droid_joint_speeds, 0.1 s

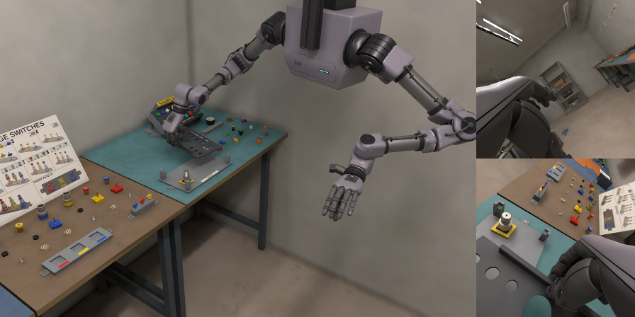R joints -24 52 108 43 -54 12, 353 -480 110, -21 -2 -98, 97 8 -21, 2, tips 15 38 123, 21 55 125, 5 55 124, -12 43 56, -28 40 51. L joints -38 49 137 141 54 -96, 378 374 228, 60 22 -77, -72 -26 -64, 96, tips 15 12 123, 26 -105 124, 5 -106 125, -16 -106 122, -40 -102 103. Torso joints 604. Base. Camera 1241 960 981, -57 -66 -49, -76 65 1

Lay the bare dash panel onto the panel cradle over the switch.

[0.04, -0.26, 0.08, -0.56, -0.25, 0.83, 1.00, 0.000, 0.000, 0.000, 0.000, 0.000, 0.000, 0.000, 0.000, 0.000, 0.000, 0.000, 0.000, 0.000, 0.000, 0.000, 0.00, 0.00, 0.00, 0.00, 0.00, 0.00, 0.00, 0.000, 0.000, 0.000, 0.000, 0.000, 0.000, 0.000, 0.000, 0.000, 0.000, 0.000, 0.000, 0.000, 0.000, 0.000, 0.000, 0.000, 0.000, 0.00]
